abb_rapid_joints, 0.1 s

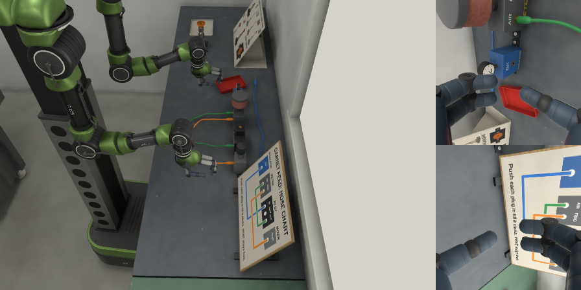R joints -2 -8 118 -2 -110 -3, 494 -211 176, 65 2 -76, 76 8 65, 25, tips 0 -21 130, 12 20 131, -12 21 131. L joints 14 -11 120 -7 -109 -8, 453 335 172, 61 19 -77, -78 -4 -62, 24, tips 0 21 129, 12 -20 130, -12 -20 130. Torso joints 796. Base. Camera 613 -979 1236, -7 65 -75, 99 12 1
T_ROB_R: MoveAbsJ [-2.0,-7.7,117.6,-2.3,-109.5,-2.9], vmax, fine, tool0;
T_ROB_R: g_MoveTo 24.6;
T_ROB_R: Set_thumb [0.0,-21.2,129.6];
T_ROB_R: Set_index [11.5,20.4,130.9];
T_ROB_R: Set_middle [-11.5,20.7,130.6];
T_ROB_L: MoveAbsJ [14.5,-11.1,120.2,-7.5,-109.3,-8.4], vmax, fine, tool0;
T_ROB_L: g_MoveTo 24.2;
T_ROB_L: Set_thumb [0.0,21.1,129.3];
T_ROB_L: Set_index [11.5,-20.3,130.4];
T_ROB_L: Set_middle [-11.5,-20.0,130.5];
Set_torso [795.7];
Set_base [0.0,0.0,0.0];

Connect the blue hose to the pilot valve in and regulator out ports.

T_ROB_R: MoveAbsJ [-2.3,-7.6,117.5,-2.5,-109.5,-2.7], vmax, fine, tool0;
T_ROB_R: g_MoveTo 24.4;
T_ROB_R: Set_thumb [0.0,-21.7,129.3];
T_ROB_R: Set_index [11.5,20.3,130.9];
T_ROB_R: Set_middle [-11.5,20.5,130.5];
T_ROB_L: MoveAbsJ [14.6,-10.9,120.0,-7.5,-109.3,-8.6], vmax, fine, tool0;
T_ROB_L: g_MoveTo 24.3;
T_ROB_L: Set_thumb [0.0,21.6,129.3];
T_ROB_L: Set_index [11.5,-20.2,130.4];
T_ROB_L: Set_middle [-11.5,-20.3,130.5];
Set_base [1.5,4.0,0.0];
